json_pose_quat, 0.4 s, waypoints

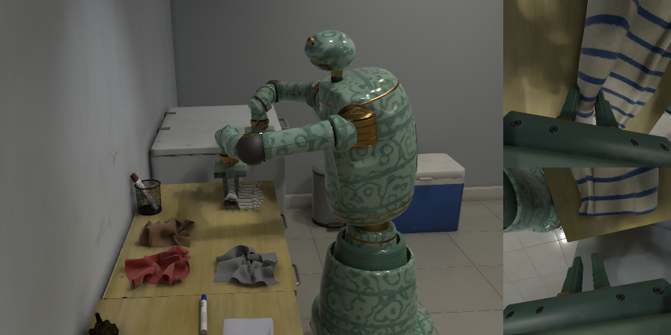R 377 -220 835, 0 -1 -100, 100 -1 0, 16. L 493 -20 770, -2 0 -100, -100 1 2, 25. Base. Camera 491 1752 1482, -4 -94 -33, -100 5 -3
{"right": {"position": [0.377, -0.220, 0.835], "rotation": [0.003, 0.710, 0.704, -0.004], "gripper": 0.016}, "left": {"position": [0.493, -0.020, 0.770], "rotation": [0.004, 0.703, -0.712, -0.006], "gripper": 0.025}, "base": [0.000, 0.000, 0.000]}

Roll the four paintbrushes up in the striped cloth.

{"left": {"position": [0.491, -0.019, 0.793], "rotation": [0.009, 0.714, -0.700, -0.009], "gripper": 0.020}}
